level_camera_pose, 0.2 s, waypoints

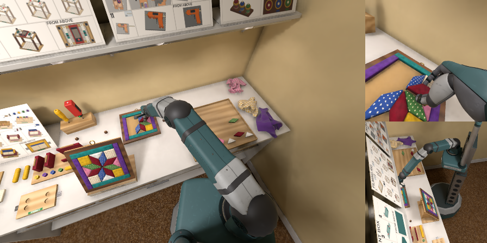R -269 823 587, -23 97 -8, -33 0 95, 18, tips 15 23 124, 15 67 126, 7 44 66. Base. Head 9 56. Camera 864, 0 83 56, 100 0 0
R433706397477597492467500595018t500500500i500500500m500500500 B500500500 E500500

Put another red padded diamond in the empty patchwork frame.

R433706397477597492467500595020t500498500i500502500
